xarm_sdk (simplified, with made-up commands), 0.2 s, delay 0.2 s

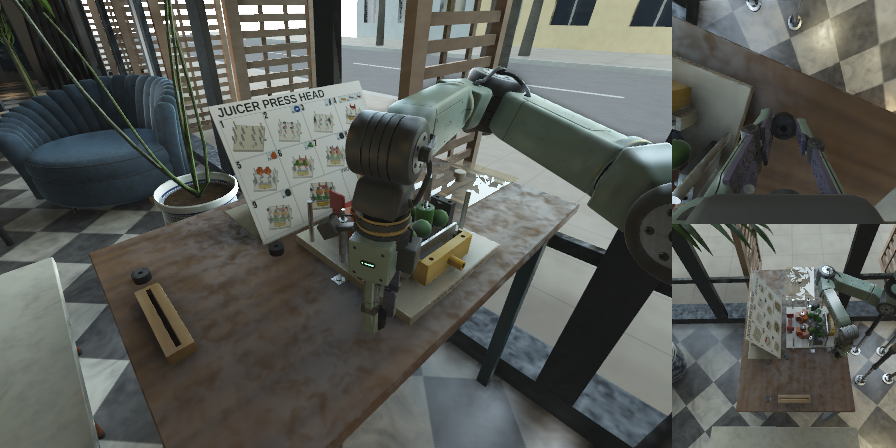R 486 221 57, 0 0 -100, -37 93 0, 29. Base. Camera 273 478 422, 64 -55 -54, -66 -75 -1
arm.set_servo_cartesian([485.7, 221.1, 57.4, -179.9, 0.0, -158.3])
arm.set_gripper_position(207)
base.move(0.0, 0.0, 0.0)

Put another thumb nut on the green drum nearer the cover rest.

arm.set_servo_cartesian([483.6, 150.7, 92.6, -179.9, 0.1, -128.0])
arm.set_gripper_position(142)
